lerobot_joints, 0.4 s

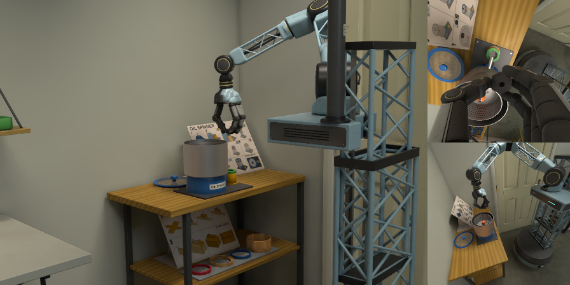R joints 58 57 67 106 -61 66 -158, 674 -145 264, -5 -3 -100, -97 -22 6, 39, tips 0 -27 175, 30 15 176, 0 36 180, -30 17 175. Torso joints 639. Camera -914 1641 569, 68 -72 -15, -73 -68 -2
{"j1.pos": 57.9, "j2.pos": 57.3, "j3.pos": 67.4, "j4.pos": 106.3, "j5.pos": -60.8, "j6.pos": 65.7, "j7.pos": -158.5, "grip.pos": 26, "thumb_x.pos": 0.0, "thumb_y.pos": -26.6, "thumb_z.pos": 175.3, "index_x.pos": 30.3, "index_y.pos": 15.1, "index_z.pos": 175.5, "middle_x.pos": 0.0, "middle_y.pos": 35.9, "middle_z.pos": 179.7, "ring_x.pos": -30.3, "ring_y.pos": 16.6, "ring_z.pos": 175.4, "t1.pos": 639.5}

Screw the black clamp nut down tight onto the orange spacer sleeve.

{"j1.pos": 49.5, "j2.pos": 59.4, "j3.pos": 69.7, "j4.pos": 105.0, "j5.pos": -62.6, "j6.pos": 68.9, "j7.pos": -165.9, "grip.pos": 16, "thumb_x.pos": 0.0, "thumb_y.pos": -12.9, "thumb_z.pos": 170.6, "index_x.pos": 30.3, "index_y.pos": 15.2, "index_z.pos": 175.3, "middle_x.pos": 0.0, "middle_y.pos": 13.7, "middle_z.pos": 173.6, "ring_x.pos": -30.3, "ring_y.pos": 15.0, "ring_z.pos": 174.8, "t1.pos": 639.6}
